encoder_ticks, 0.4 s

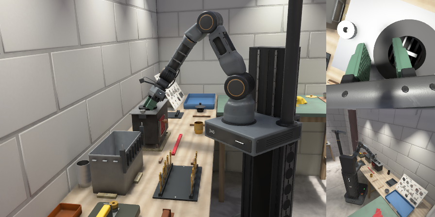R joints 63 20 123 68 29 72, 337 -359 231, 57 -14 -81, -23 -97 0, 37. Torso joints 585. Base. Camera 1008 897 594, -50 -83 -26, -85 53 -4
2766,2277,3445,2819,2379,2863,37,585,0,0,2048

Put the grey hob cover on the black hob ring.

2752,2245,3420,2709,2402,2970,37,585,0,0,2048
